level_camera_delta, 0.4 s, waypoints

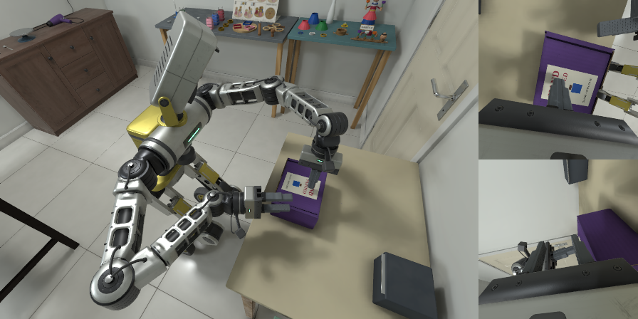R 110 559 306, 100 0 -2, 0 100 0, 50. L 203 584 385, -10 97 -24, -92 0 39, 0. Base. Camera 1502, -3 76 65, 100 5 0

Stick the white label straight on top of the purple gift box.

R500500500 L477519512500500500501
